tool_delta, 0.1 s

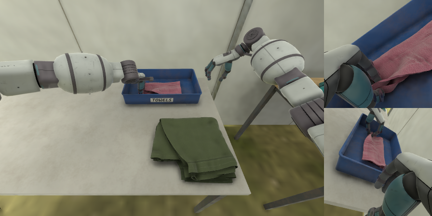R 322 440 682, -5 100 0, -97 -5 23, 46, tips 21 24 153, 30 91 155, 6 91 155. L -128 518 649, -1 100 8, 0 8 -100, 7, tips 23 -48 150, 29 -75 152, 6 -77 153. Base. Head 0 46. Camera 544, 0 72 70, 100 0 0

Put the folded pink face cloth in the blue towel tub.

R500500500t500500500i500500500m500501500 L499502503499500500493t500496499i500505499m500503500 B500500500 E500500
